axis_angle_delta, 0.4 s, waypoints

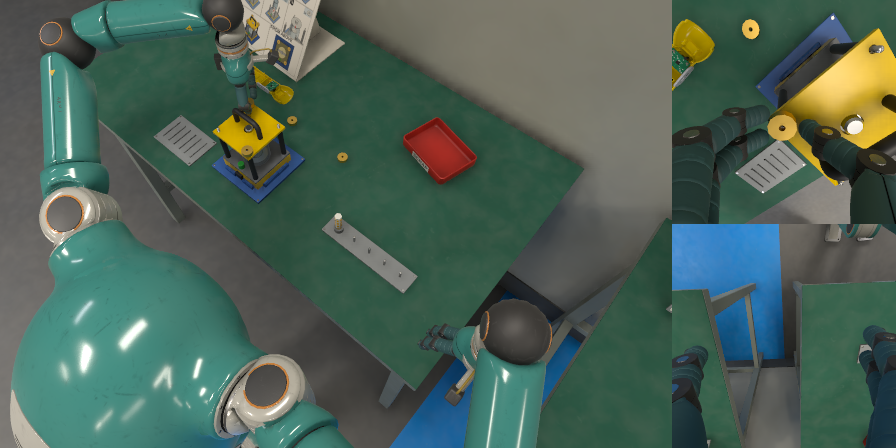R 322 -427 203, 1 1 -100, 0 100 1, 126, tips 0 -75 146, 12 74 147, -12 74 147. L 511 255 152, 0 0 -100, -72 -70 0, 24, tips 0 21 145, 12 -20 146, -12 -20 147. Base. Camera 97 -376 968, 33 31 -89, 65 -76 -2

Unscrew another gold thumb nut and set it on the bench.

right index: 0.0 0.0 0.0
left position: 0.0 0.0 0.0; rotation: 0.10 -0.08 0.99 0.2; gripper: 0.3; thumb: 0.0 -0.7 -0.2; index: 0.0 0.6 -0.1; middle: 0.0 0.7 -0.1
base: 0.0 0.0 0.0
